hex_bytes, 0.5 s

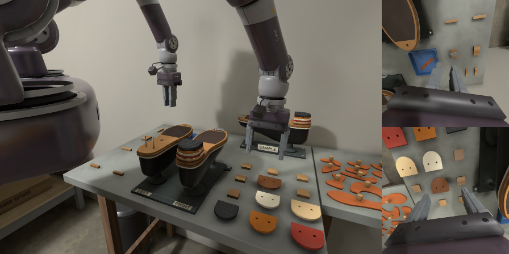R 204 249 515, -2 100 -1, -90 -1 44, 76. L -87 170 806, 0 100 0, -72 0 70, 24. Base. Camera 359, 0 32 95, 100 1 0

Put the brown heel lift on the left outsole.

7BB718B417FA7E3802325800800800800800800BF7800800800
